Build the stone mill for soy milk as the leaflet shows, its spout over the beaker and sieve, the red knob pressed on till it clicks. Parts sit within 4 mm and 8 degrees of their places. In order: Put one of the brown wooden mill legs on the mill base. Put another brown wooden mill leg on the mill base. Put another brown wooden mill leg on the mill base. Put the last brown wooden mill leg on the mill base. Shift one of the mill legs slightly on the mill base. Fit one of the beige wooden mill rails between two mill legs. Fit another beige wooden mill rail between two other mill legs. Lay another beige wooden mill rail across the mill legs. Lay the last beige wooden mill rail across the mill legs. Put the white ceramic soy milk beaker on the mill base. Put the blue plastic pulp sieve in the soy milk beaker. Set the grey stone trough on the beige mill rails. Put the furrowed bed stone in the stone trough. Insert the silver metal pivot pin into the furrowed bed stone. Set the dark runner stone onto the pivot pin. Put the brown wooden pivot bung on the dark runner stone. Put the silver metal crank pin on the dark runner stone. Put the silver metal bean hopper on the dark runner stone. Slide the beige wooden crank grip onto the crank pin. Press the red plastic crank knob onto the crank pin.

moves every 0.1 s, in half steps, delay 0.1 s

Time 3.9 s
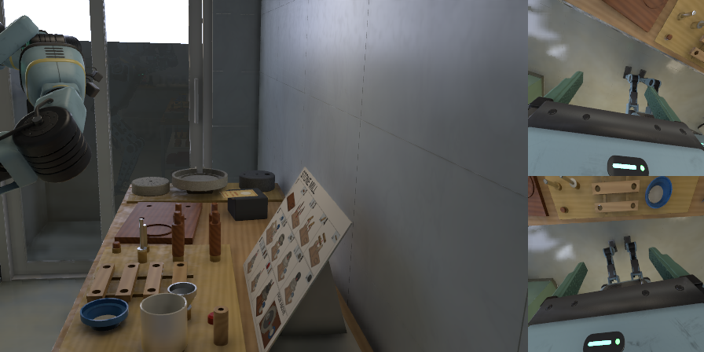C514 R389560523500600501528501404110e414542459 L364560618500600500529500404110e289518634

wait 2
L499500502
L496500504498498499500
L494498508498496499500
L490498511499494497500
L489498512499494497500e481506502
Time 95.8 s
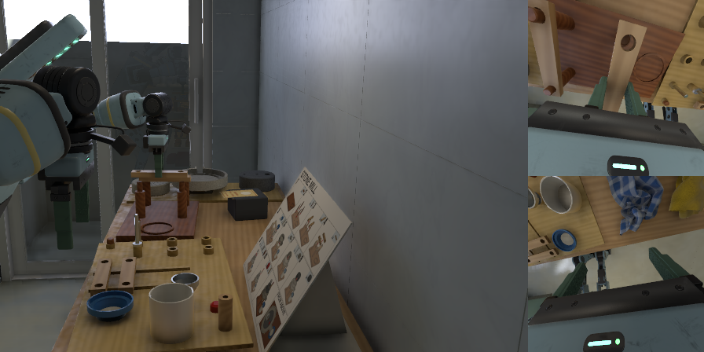C514 R427572441500600500512500401110e396552380 L421602645500600498509498400031e347563657

hold
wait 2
L501500498
L502504499
L504508499
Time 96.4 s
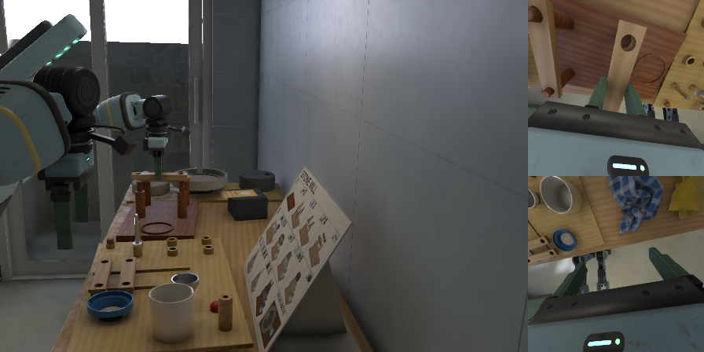C514 R427572441500600500512500401110e396552380 L421603645500600498509498400031e347564657

L504510501501500502500
L502510501
L500510500500500500500
L500510500
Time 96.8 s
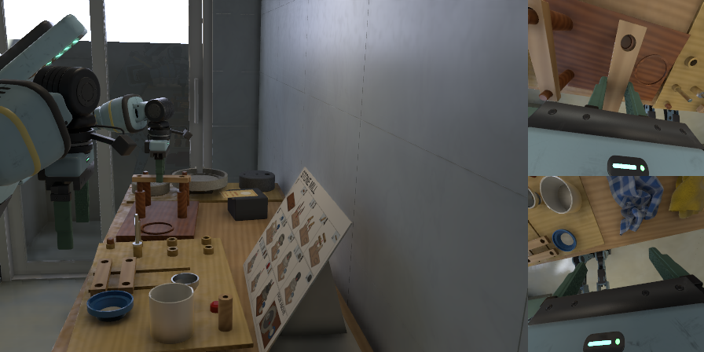C514 R427572441500600500512500401110e396552380 L421605645499600498509499400031e348564657

L500510500
L500510500
L500510500
L500510500
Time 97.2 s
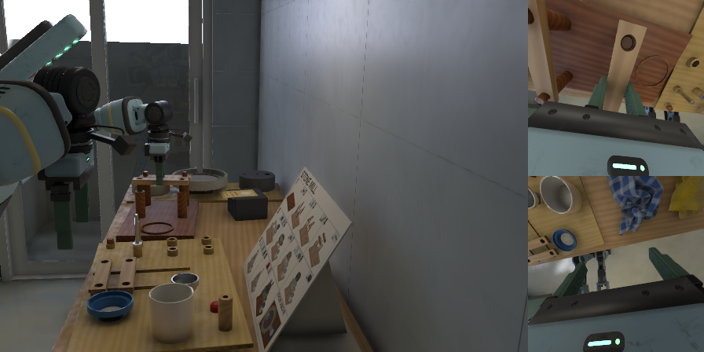C514 R427572441500600500512500401110e396552380 L421608645499600498509498400031e347565657

L500512500
L500512500
L500510500
L501510498
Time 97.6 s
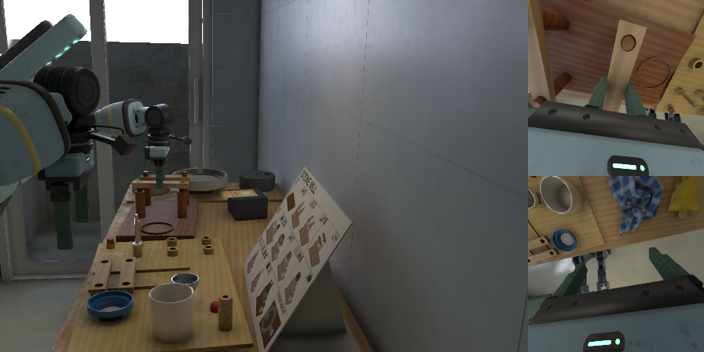C514 R427572441500600500512500401110e396552380 L421610645499600498509498400031e347565657

L501510498
Re498500499 L500510500e498494499
L499510502
L500508500
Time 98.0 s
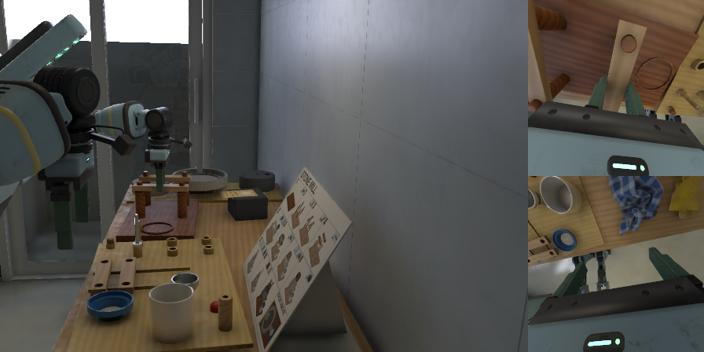C514 R427572441500600500512500401110e396552380 L421612645499600498509499400031e347565657

L500510500
L500508500
hold
hold
L500500500500500500500
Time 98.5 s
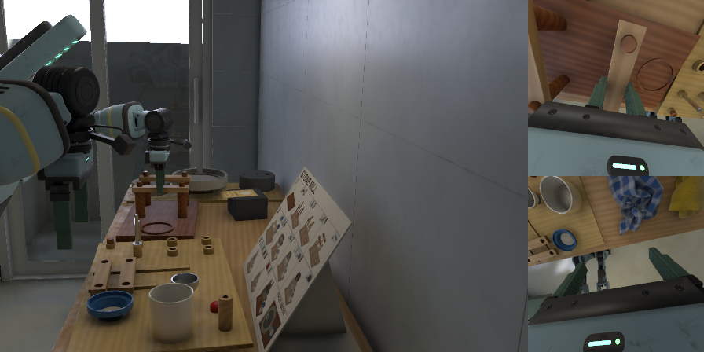C514 R427572441500600500512500401110e395552380 L422613645500600499509499400031e346565657

hold
hold
hold
L500500500500500500514
L502500501500500500513
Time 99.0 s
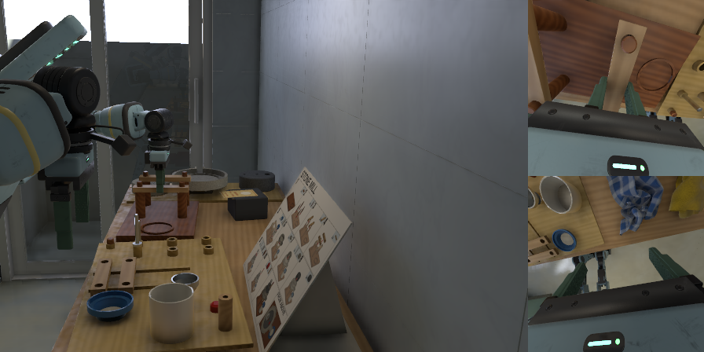C514 R427572441500600500512500401110e395552380 L422613645500600499509499400031e346565657

hold
L500500500
L498498499
L498488499499500502500
L499474496
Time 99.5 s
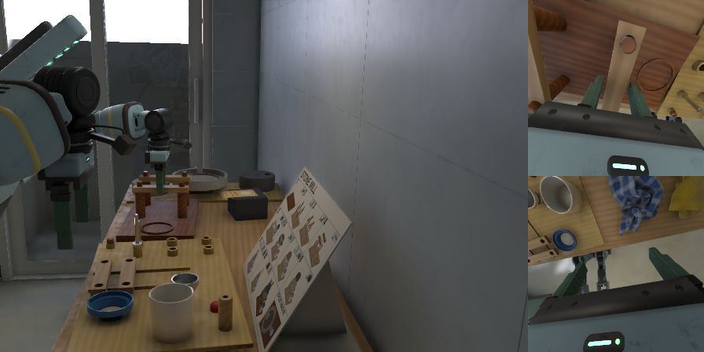C514 R427572441500600500512500401110e395552380 L422613645500600499509499400044e346565657

L500458485498504499500
L500454466500510500500
L499468441500522500500
L499484418500534500500
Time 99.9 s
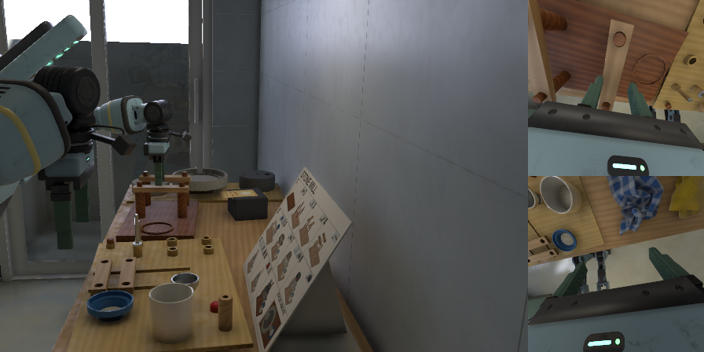C514 R427572441500600500512500401110e396552380 L421605642499600498505498400044e348563657

L499492406500540500500
L499494398500540500500
Re500500500 L498498395500540500500e548482487
L498498395500540500500
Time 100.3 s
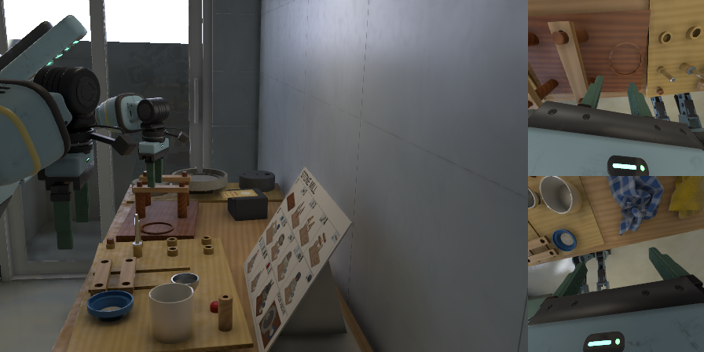C514 R427572441500600500512500401110e396552380 L422603622499600499478499402044e355562656

L500496396500540500500
L500496396500540500500
L500496396500542500500e570482469
L498498395499542502500e574478462
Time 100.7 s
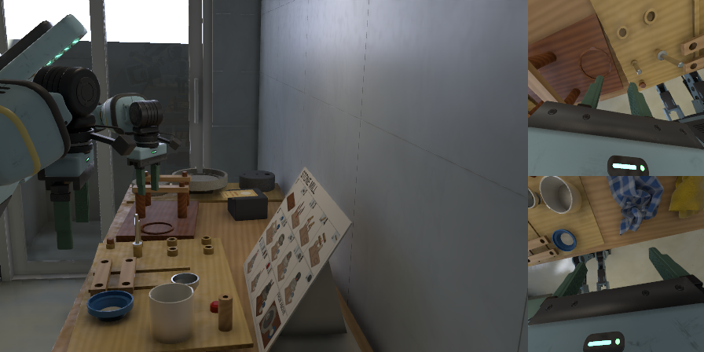C514 R427572441500600500512500401110e396552380 L422602599499600500450500413044e368558651

L499498398500538500500e573480457
L501498406498534499500e568482454
L499502420498528499500e556490460
L499510433500524500500
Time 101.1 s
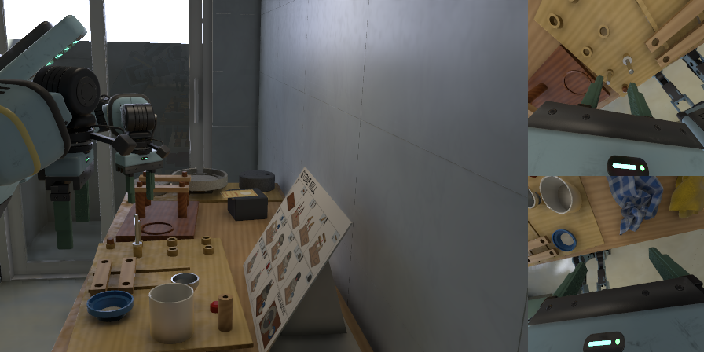C514 R427572441500600500512500401110e396552380 L422601577499600500427500432044e383554642

L501524435500524500500
L502538430498526499500
L501548421498532499500
L499554412500536500500e561518435
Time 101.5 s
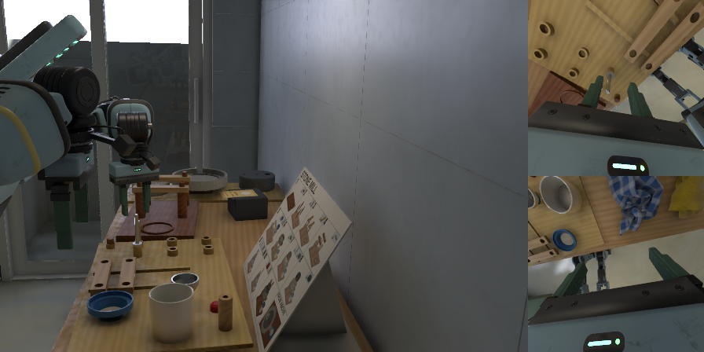C514 R427572441500600500512500401110e396552380 L422606562500600500416500446044e395555633

L500556410500536500500e560516426
L501554413498534499500
L501550421498530499500
L499546439498524499500
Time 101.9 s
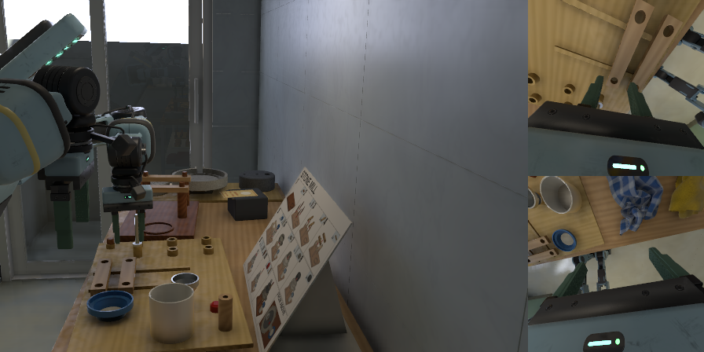C514 R427572441500600500512500401110e395551380 L423618543500600500404500470044e408559618

L500536465499514498500
L500524487
L499510498
hold
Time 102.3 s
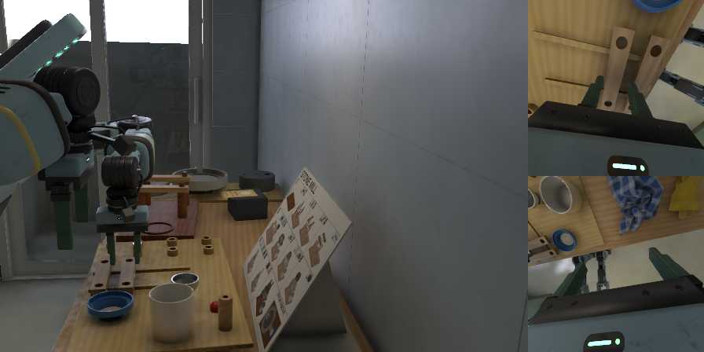C514 R427572441500600500512500401110e395551380 L423626534500600500402500482044e412564610

L500500500
hold
L501502502
L505508506499498502500
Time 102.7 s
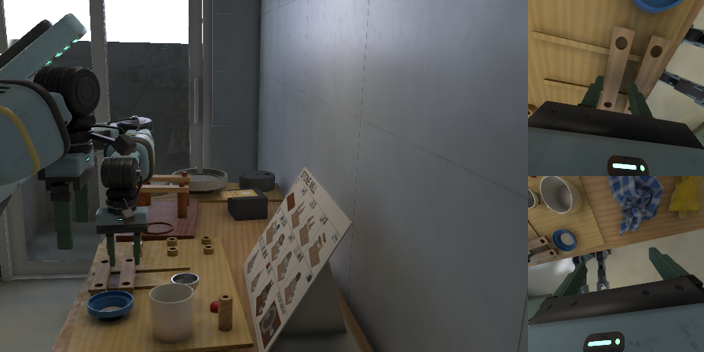C514 R427572441500600500512500401110e395551380 L423626534501600500402501482044e412564610

L507518506499496502500
L505532506
L503536503
L502530501
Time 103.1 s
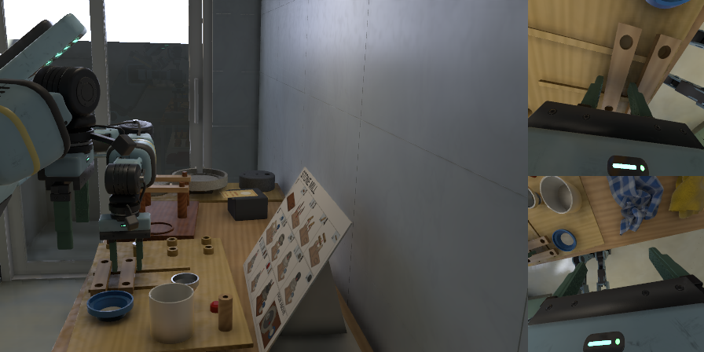C514 R427572441500600500512500401110e395551380 L424632535500600500402500480044e412567610

L500520500
hold
hold
L500500500500500500460
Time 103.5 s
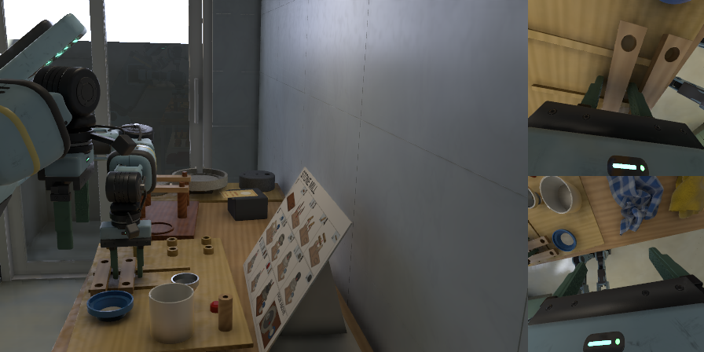C514 R427572441500600500512500401110e395551380 L424635536500600500402500480044e412570610

L500500500500500500460
L500500500500500500462
hold
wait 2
L500486500
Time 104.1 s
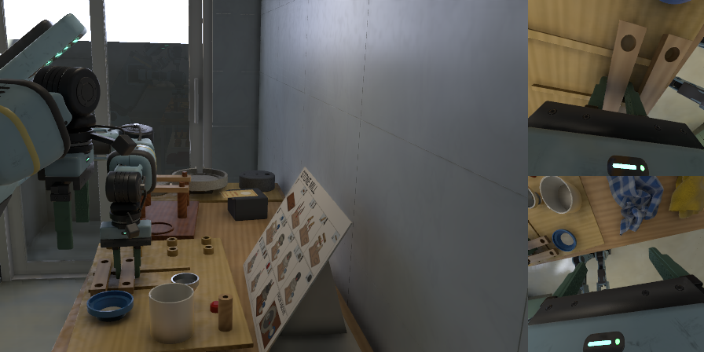C514 R427572441500600500512500401110e395551380 L424635536500600500402500480031e412570610

L499470502
L502446509e495462509
L502424520
L504406528
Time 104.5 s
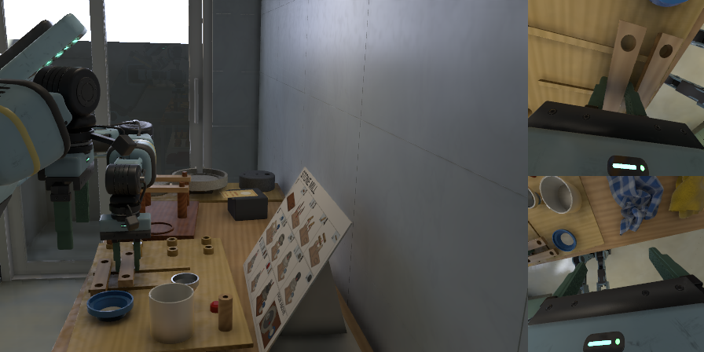C514 R427572441500600500512500401110e395551380 L424629536500600500402500480031e412566611

L502404536
L504410537502502501500
L504424535
L505450533
